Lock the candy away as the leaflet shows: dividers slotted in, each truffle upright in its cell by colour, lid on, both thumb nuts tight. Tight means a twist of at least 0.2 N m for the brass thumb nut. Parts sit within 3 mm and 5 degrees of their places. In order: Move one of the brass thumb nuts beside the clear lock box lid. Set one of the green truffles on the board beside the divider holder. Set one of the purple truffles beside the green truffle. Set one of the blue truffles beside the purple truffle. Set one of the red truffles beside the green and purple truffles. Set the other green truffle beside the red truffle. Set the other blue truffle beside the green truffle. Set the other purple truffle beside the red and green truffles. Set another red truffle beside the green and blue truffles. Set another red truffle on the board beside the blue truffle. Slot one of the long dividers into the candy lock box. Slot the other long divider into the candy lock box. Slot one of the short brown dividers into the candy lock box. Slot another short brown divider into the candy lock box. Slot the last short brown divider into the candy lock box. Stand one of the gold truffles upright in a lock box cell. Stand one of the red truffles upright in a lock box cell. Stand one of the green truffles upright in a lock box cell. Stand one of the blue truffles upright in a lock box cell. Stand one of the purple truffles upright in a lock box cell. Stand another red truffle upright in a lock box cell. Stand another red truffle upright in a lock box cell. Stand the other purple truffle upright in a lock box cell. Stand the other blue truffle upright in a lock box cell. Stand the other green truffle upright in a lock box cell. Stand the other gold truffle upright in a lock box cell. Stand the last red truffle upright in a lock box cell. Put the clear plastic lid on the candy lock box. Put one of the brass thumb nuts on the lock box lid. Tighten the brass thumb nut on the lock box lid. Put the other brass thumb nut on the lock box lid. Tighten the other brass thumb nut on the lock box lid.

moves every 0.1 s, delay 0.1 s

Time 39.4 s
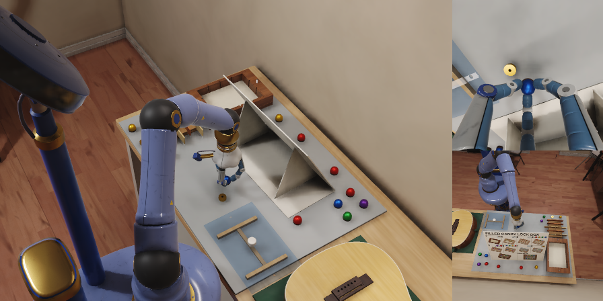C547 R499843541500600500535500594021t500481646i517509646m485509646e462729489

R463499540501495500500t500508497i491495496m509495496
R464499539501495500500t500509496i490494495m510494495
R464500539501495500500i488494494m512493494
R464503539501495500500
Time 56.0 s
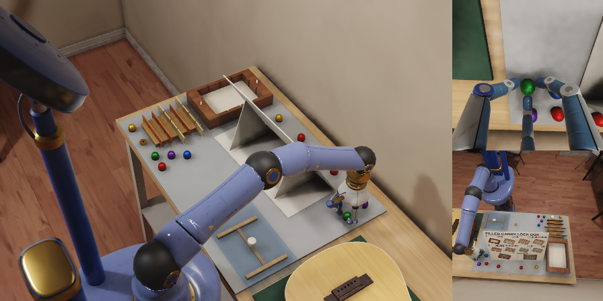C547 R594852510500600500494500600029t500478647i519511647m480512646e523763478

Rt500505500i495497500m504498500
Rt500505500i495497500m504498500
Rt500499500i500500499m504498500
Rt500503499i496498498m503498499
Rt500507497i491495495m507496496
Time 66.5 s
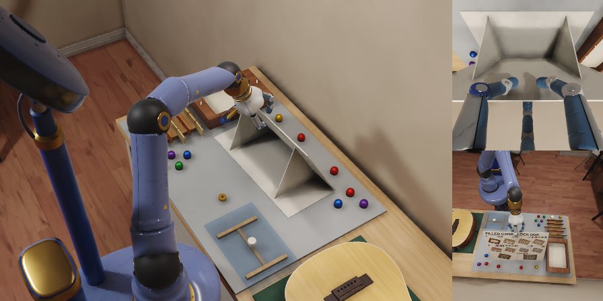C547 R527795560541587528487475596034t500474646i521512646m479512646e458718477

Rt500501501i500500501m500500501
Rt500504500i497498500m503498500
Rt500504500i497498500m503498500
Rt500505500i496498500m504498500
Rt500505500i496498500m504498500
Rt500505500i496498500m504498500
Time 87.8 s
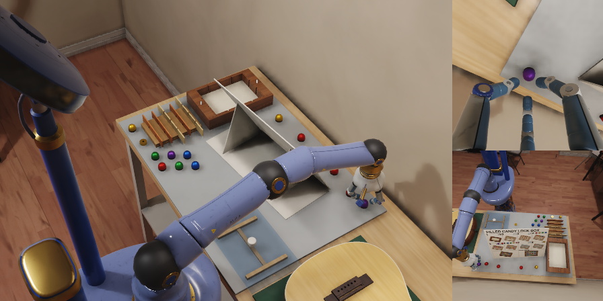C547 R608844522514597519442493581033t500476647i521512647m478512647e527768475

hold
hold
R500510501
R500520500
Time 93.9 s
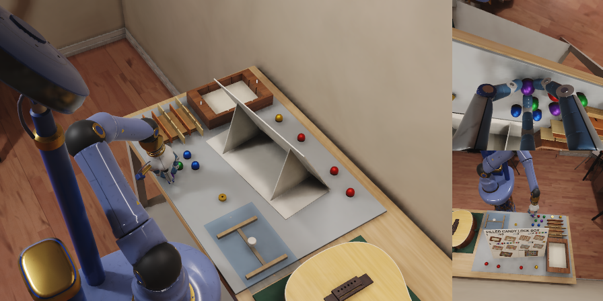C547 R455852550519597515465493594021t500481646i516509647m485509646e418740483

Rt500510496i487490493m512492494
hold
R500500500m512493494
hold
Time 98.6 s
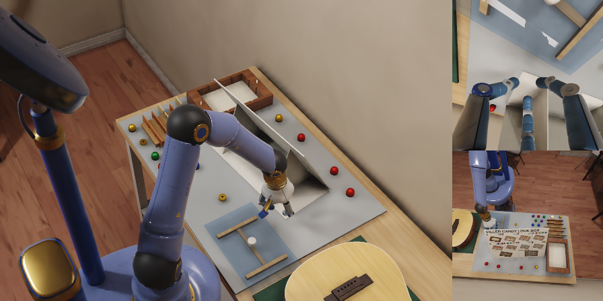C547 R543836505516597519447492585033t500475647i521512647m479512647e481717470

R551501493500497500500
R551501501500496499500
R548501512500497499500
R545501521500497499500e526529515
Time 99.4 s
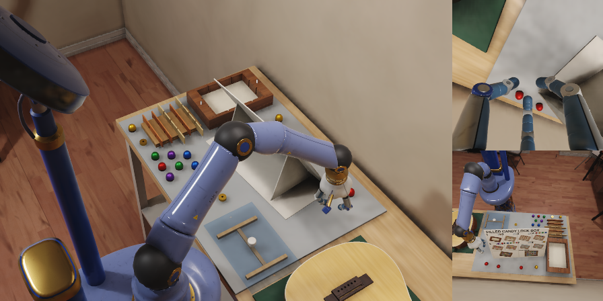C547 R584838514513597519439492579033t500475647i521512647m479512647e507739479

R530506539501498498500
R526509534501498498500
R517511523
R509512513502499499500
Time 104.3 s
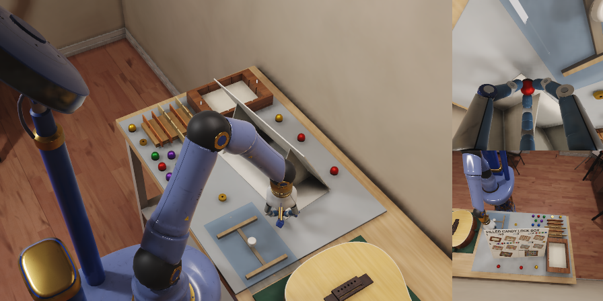C547 R539844509508597523418493557020t500482646i516509646m484509646e491719469

R453500529500495500500e473497510
R453500528500495500500e474498509
R453499528500494501500e475499508
R454500527500494501500e475500508
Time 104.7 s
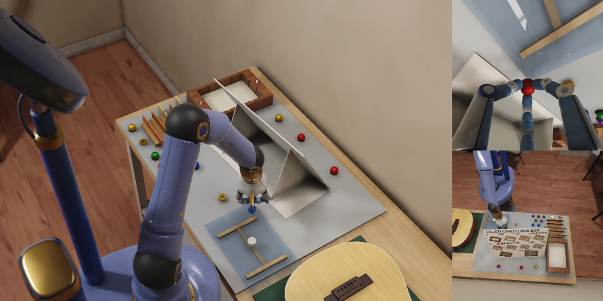C547 R516844523505597524413493549020t500482646i516509646m484509646e476718473

R454500527500495500500e474501509
R454500527500495500500e474502509
R453499528501495501500e474503509
R454499528501495501500e473505508
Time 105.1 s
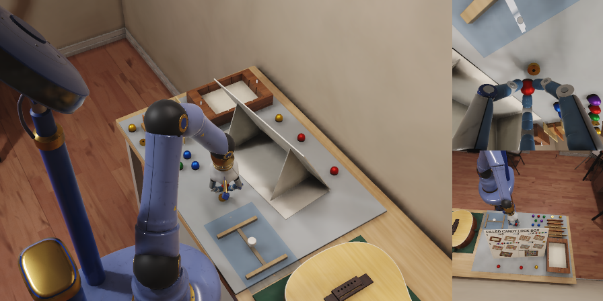C547 R497844533504597524410493543020t500482646i516509646m484509646e467718476

R453501527500495500500e472507509
R454503527500496500500
R458509525500496500500
R465515521501495500500
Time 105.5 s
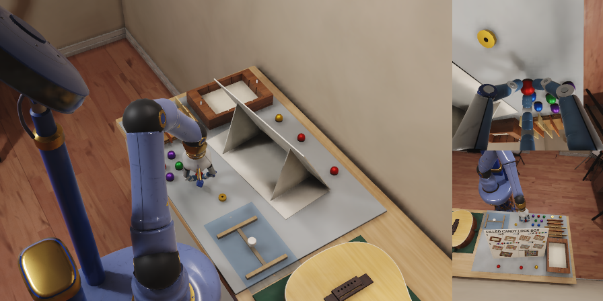C547 R475846547502597524407493536020t500482646i516509646m484509646e452723482

R478518513
R491516505t500509496i487494494
R499509502
R500503500500500501500
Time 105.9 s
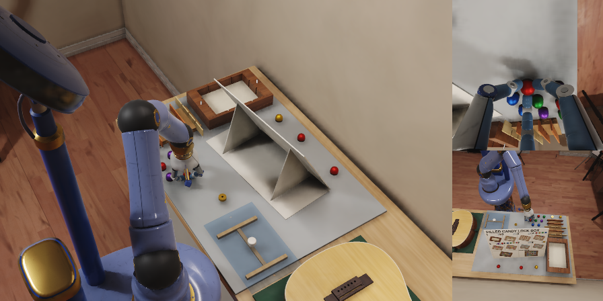C547 R469852550501597525406493534020t500482646i516509646m484509646e450727486

hold
hold
Rt500507497i491495495m509495496
Rt500502499i497498499m503498499
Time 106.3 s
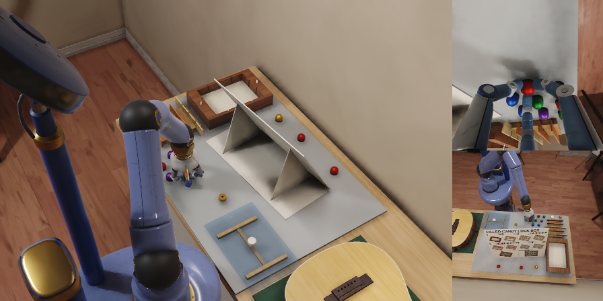C547 R469852550501597525406492534020t500482646i515509646m484509646e451727486

Rt500499500i501500500m499500500
Rt500498500i501501500m499501500
Rt500498500i502501500m499501500
Rt500498500i502501500m498501500
Rt500494500i505503500m495503500
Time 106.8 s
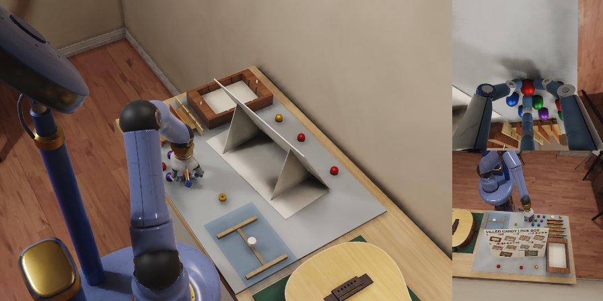C547 R469852550501597525406492534025t500480646i517510647m482510647e451727486

Rt500495500
Rm497502500
Ri502501500
Rt500499500
hold
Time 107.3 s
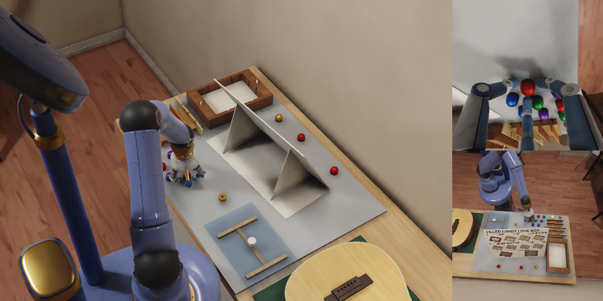C547 R469852550501597524406492534036t500474646i522513647m477513647e451728487

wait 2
R502485499t500501500i497498499m503499499
R506470499t500505498i493496497m508496497
R512459497501502500500t500501500i498499499m502499499e495481478
R518453496501503500500t500504499i495497498m505497498
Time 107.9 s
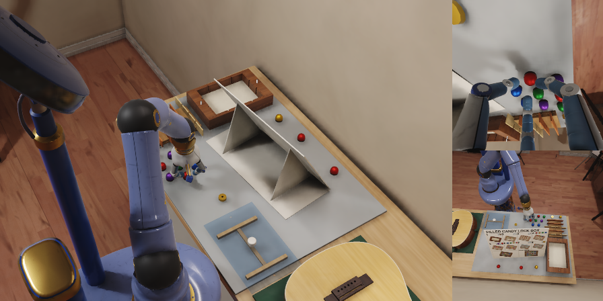C547 R471844550501597525406492534028t500477645i519511645m481511645e451724483

R521452495501503500500t500498502i503502502m497502502
R524453495502503501500t500499501
R526453495502503501500
R527453495501503500500
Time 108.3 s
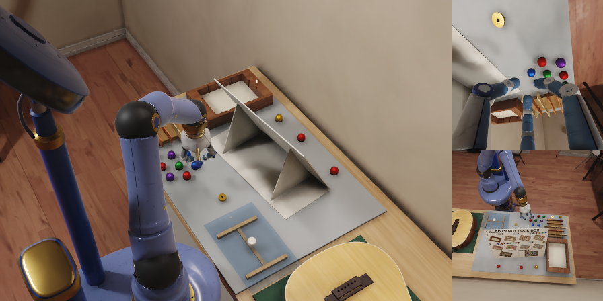C547 R482820548501596528408489539032t500476647i520512647m480512647e454713468

R526453495501503500500e506489480
R526453495501503501500e506490481
R527454495502503501500m499500500e508492483
R529456496502503500500
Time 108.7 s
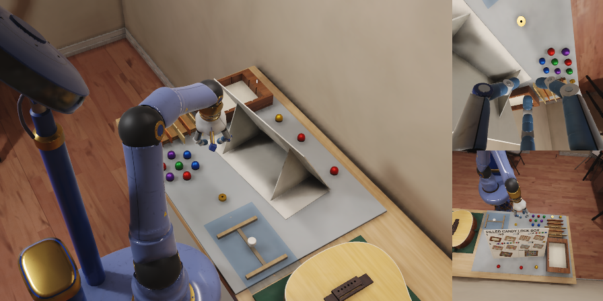C547 R492801546501595530410488542032t500476647i521512647m479512647e456709461

R532459497501504500500
R537462498501504501500
R542468500502503501500
R546474502503503501500
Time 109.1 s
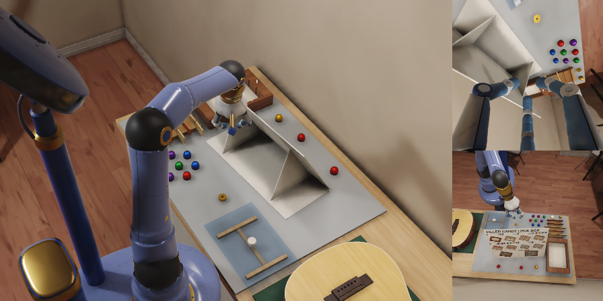C547 R507784545502594533413486547033t500476647i521512647m479512647e461707457

R549481503502504501500
R551488505502504501500
R552494506503503501500e524516525
R553497507503503500500e528519525
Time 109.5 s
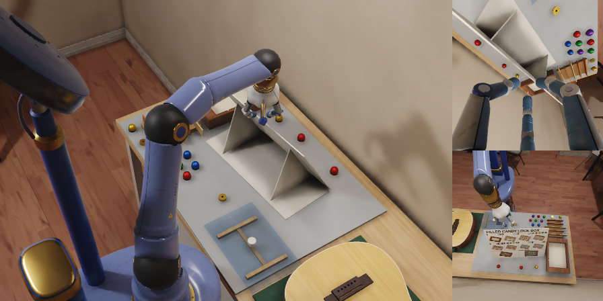C547 R529776547502594535416482551033t500476647i521512647m479512647e469712465

R553499507503503500500e533522523
R553501507503504500500
R553505507503504500500
R551509507503503501500
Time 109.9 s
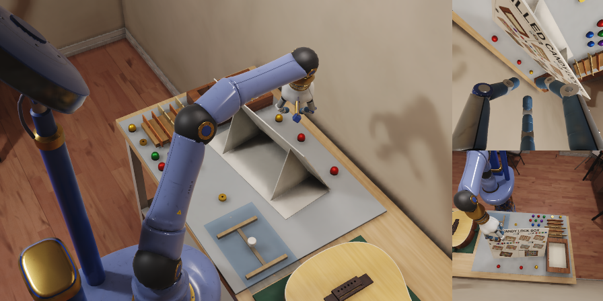C547 R555777551503592538419480555033t500476647i521512647m479512647e488725478

R549517507503504501500
R546526507503504501500
R538535506504504501500
R531543505504504501500
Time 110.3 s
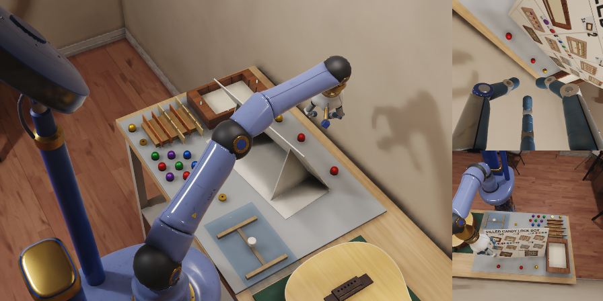C547 R575788553502591541422476558033t500476647i521512647m479512647e507742481

R522547504504504501500
R517550503503504500500
R513552503503503500500e504517508
R511552502502503501500
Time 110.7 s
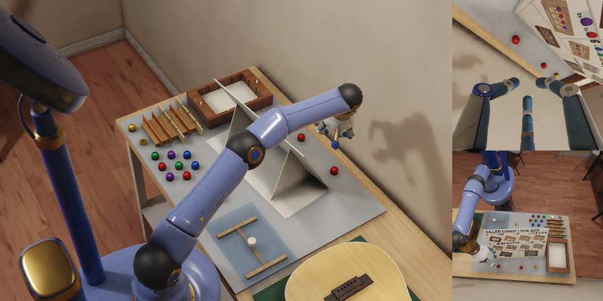C547 R582806555503590544425472560033t500476647i521512647m479512647e512748482

R510553502502504501500
R510552502503504501500
R509550502
R509545502502502500500
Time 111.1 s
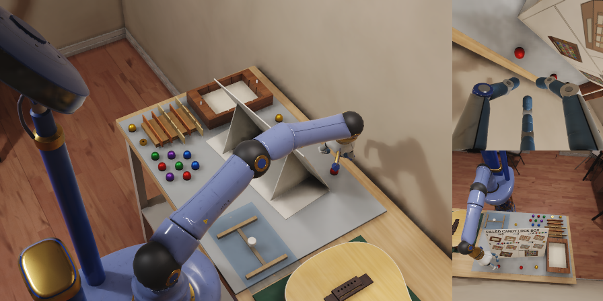C547 R588832555503588547429469563033t500476647i521512647m479512647e517762484

R506534501502503500500
R504521500
R501510500
hold
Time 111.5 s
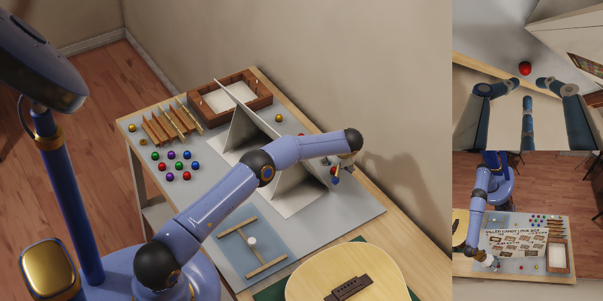C547 R590843556504587549431467564033t500476647i521512647m479512647e520768484

hold
hold
hold
R500507499
R500515497
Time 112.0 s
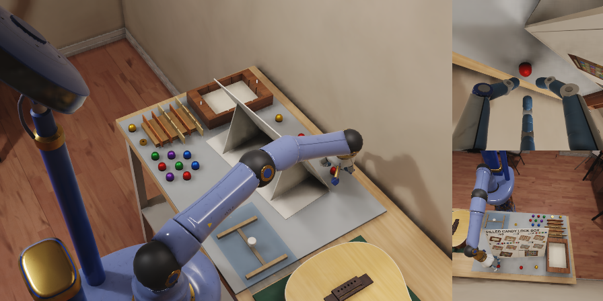C547 R590843556504587549431468564033t500476647i521512647m479512647e520768484

R500515497
R500511498500500501500
R500506499
hold
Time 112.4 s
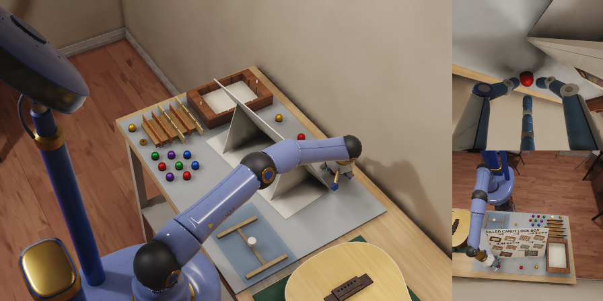C547 R589849555504587548431467564033t500476647i521512647m479512647e520770484

hold
hold
hold
R500504502
R500507504500500499500
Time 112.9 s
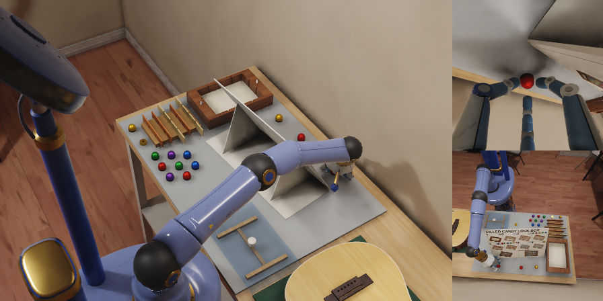C547 R590850555503587548431467564033t500476647i521512647m479512647e521772484

R500508503
R500505502
R501502501
hold
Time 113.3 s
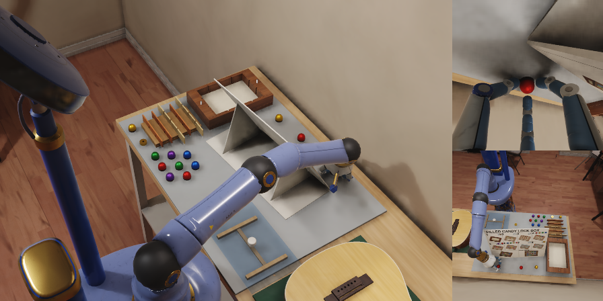C547 R590852556504587548431468564033t500476647i521512647m479512647e521774484

R500501500t500499500
hold
Rt500502501i497498500m503498500
Rt500504501i495497500m505497500
hold
Rt500506500i495497500m505497500
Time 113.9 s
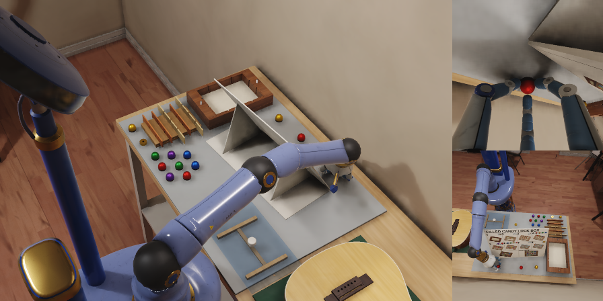C547 R590852556504587548431468564027t500479647i518511647m481510647e521774484

Rt500500499i500500499m505497500
Rt500502499i498498499m502499499
Rt500505497i493495496m506497496
Rt500509497i489493495m509495495
hold
Ri491494496
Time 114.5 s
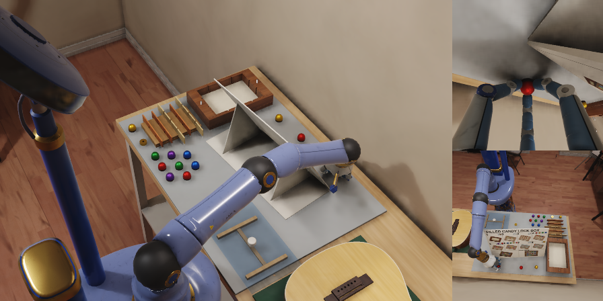C547 R590853556504587548431468564021t500481646i516509646m484509646e521774484

Rm509495496
Ri491494496
Ri490494495m510495495
R500497500t500508497
R499485500m510494495
R498471500500499500500i489493495e495484502
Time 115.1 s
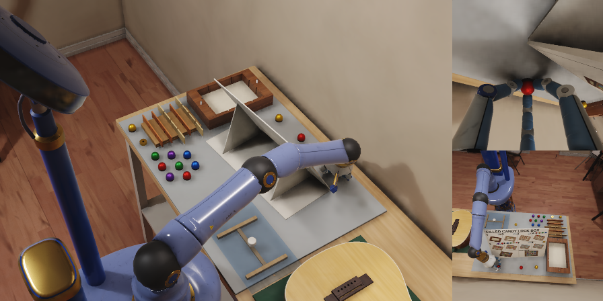C547 R590852556504587548431468564021t500482647i516510647m485509646e521774484

R495458499500498500500e492476502
R493450499499497500500t500509496i488493494m511494494
R490447498499497500500m512494494
R490447498500497500500t500510495i488492493
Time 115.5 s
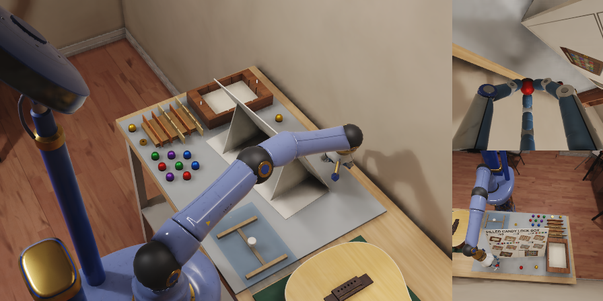C547 R588835556503588548429468563020t500482647i516509647m484509646e518763484

R489447498500496500500m512493494
R489447498499496501500
R489448498499496501500
R488448498499496500500
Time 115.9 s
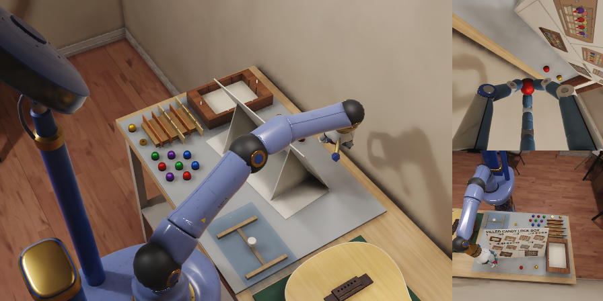C547 R583809555500588548425468559020t500482646i515509646m484508646e513749481

R483449497499495500500
R477452497500495501500e486479497
R469458496500495501500
R462464495499495500500
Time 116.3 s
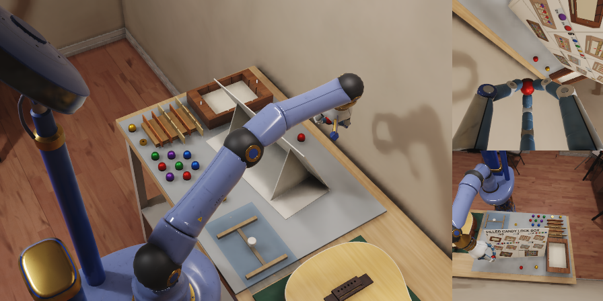C547 R574787554497588548422469554020t500482646i515509646m484508646e506738479

R455473493499495500500
R451482493500495501500
R449490492500496501500
R447496492499496500500
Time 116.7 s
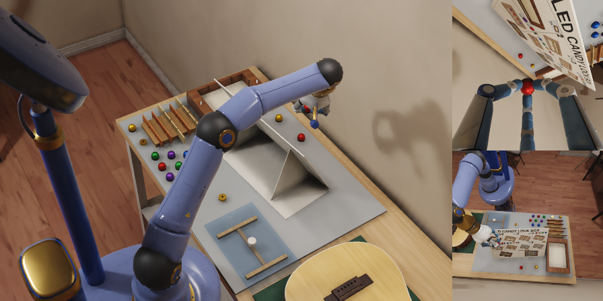C547 R557777551494588548418468548020t500482646i515509646m484508646e493725475

R446499492499495500500
R447501493499496501500e467479480
R448503493499496501500
R448507495499495501500
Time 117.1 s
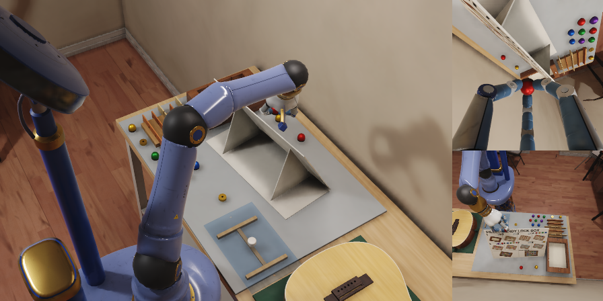C547 R533776548492588547416469544020t500482646i515509646m484508646e477713465

R451515497499495501500
R454523500499495500500
R460532503499495500500
R466539506500495501500
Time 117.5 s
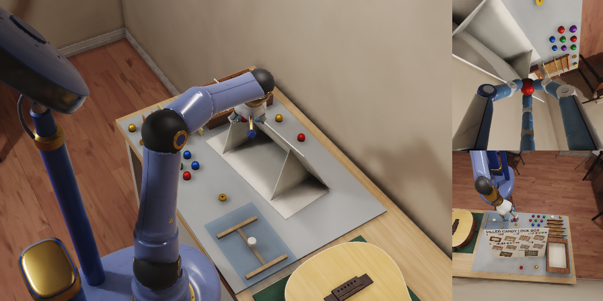C547 R509785546488588546412469537020t500482646i515509646m484508646e467707456

R475545509500495501500
R482547511500496500500e499510524
R486549512500496500500e500513528
R488550512501496500500
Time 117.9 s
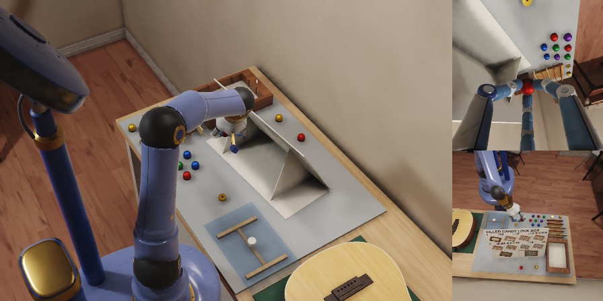C547 R499802550485588545411468532020t500482646i515509646m484508646e467710462

R490550512501497500500
R490550512501497500500
R489551512501497500500
R490550512501497500500e510525529
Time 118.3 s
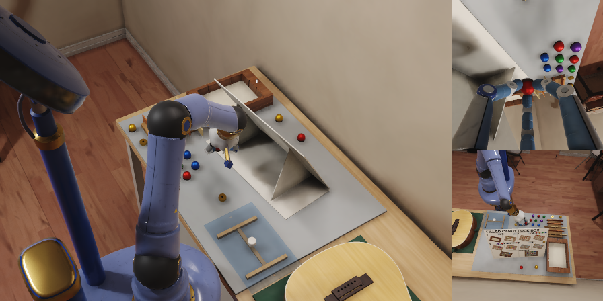C547 R494825555482588544409468526020t500482646i515509646m484508646e470717475

R491547511501497500500
R492543510501497500500
R496533507
R499521503
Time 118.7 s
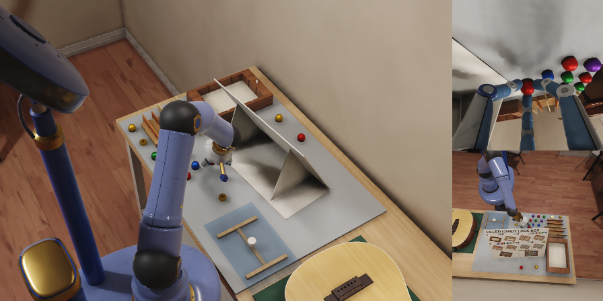C547 R489848560479588543408468521020t500482646i515509646m484508646e476730488

R500509501
hold
R500500500
hold
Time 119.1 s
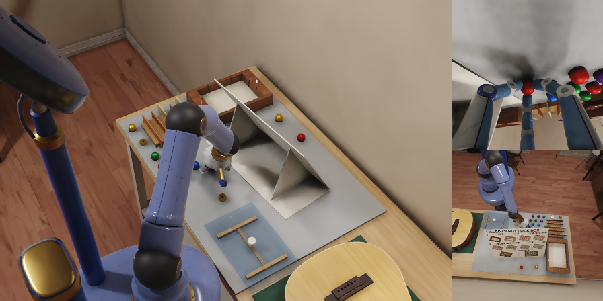C547 R489852560480587544408468521020t500482646i515509646m484508646e477732489

hold
Rt500505498i494496497m507497497
R500499500t500501500i499500500m501500500
Rt500499500i501500500m499500500
Rt500498500i501501500m498501500
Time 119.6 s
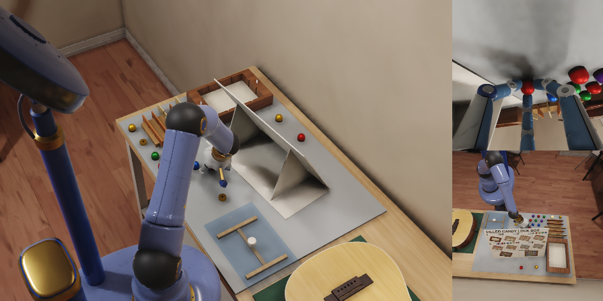C547 R489852560480587544408468521023t500481647i517510647m484509647e477732489

Rt500498499i502501499m498501499
Rt500497500m498501500
Rt500495500i505503500m495503500
hold
